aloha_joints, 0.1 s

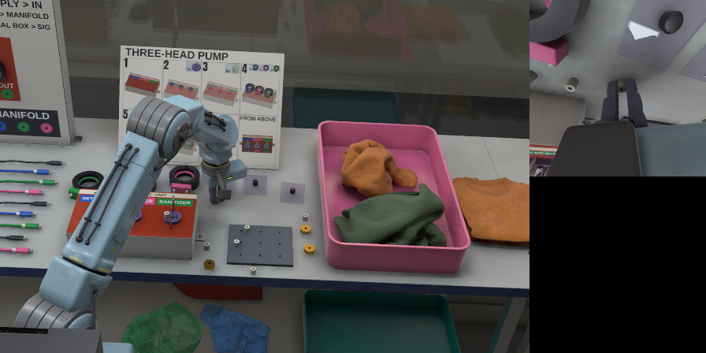R joints 29 47 7 84 -22 58 -65, 599 -250 17, 0 0 -100, 50 -87 0, 11. Torso joints 471. Camera -809 -322 1177, 79 -3 -61, 1 -100 5
[0.509, 0.824, 0.126, 1.461, -0.390, 1.009, -1.139, 0.15, 0.471]

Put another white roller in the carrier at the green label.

[0.510, 0.814, 0.126, 1.461, -0.392, 1.021, -1.144, 0.00, 0.471]
